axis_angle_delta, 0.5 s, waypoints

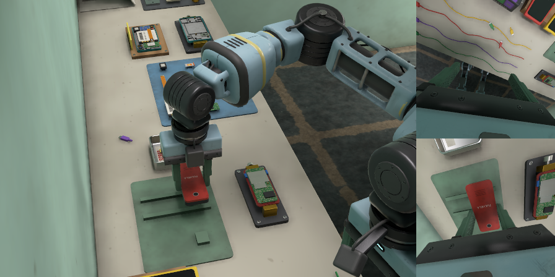R 486 -506 68, 1 -1 -100, -98 21 -1, 47. L 430 -46 242, 0 0 -100, 0 -100 0, 110. Camera 777 227 805, -32 -71 -62, -91 42 -2

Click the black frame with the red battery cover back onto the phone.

right position: -10.6 3.3 0.3; rotation: 0.61 0.46 -0.65 0.8; gripper: 3.6
